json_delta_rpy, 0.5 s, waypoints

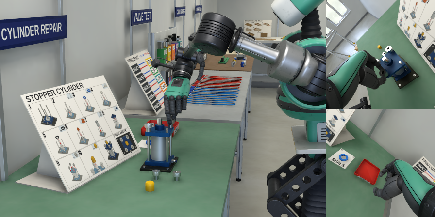R 446 -288 231, 0 0 -100, 100 -1 0, 23, tips 15 20 124, 15 73 125, 6 44 75, -10 40 66, -22 39 60. L 458 69 147, 1 -1 -100, -12 -99 0, 9, tips 14 -30 124, 15 -63 125, 7 -45 63, -10 -43 56, -22 -42 51. Base. Camera 178 1563 525, 20 -96 -22, -98 -20 0

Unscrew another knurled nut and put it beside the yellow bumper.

{"right": {"position": {"x": 1.0, "y": 0.2, "z": -0.8}, "rotation": {"roll": 0.3, "pitch": 0.4, "yaw": -0.6}, "thumb": {"thumb_x": 0.2, "thumb_y": 0.0, "thumb_z": 0.0}, "index": {"index_x": 0.0, "index_y": -0.6, "index_z": -0.3}, "middle": {"middle_x": 0.7, "middle_y": 0.1, "middle_z": -0.4}, "ring": {"ring_x": -0.1, "ring_y": 0.2, "ring_z": -0.4}, "little": {"little_x": 0.2, "little_y": 0.0, "little_z": 0.1}}, "left": {"position": {"x": 1.6, "y": -1.7, "z": -0.3}, "rotation": {"roll": 0.4, "pitch": 0.2, "yaw": 11.8}, "grip": 0.00, "thumb": {"thumb_x": 4.9, "thumb_y": -16.5, "thumb_z": -5.0}, "index": {"index_x": 2.4, "index_y": 16.6, "index_z": -5.7}, "middle": {"middle_x": 0.0, "middle_y": -0.1, "middle_z": 0.0}, "ring": {"ring_x": -0.1, "ring_y": -0.2, "ring_z": -0.2}, "little": {"little_x": 0.7, "little_y": 1.0, "little_z": -0.1}}, "base": {"forward": 0.4, "left": 0.0, "turn_left": 0.0}}
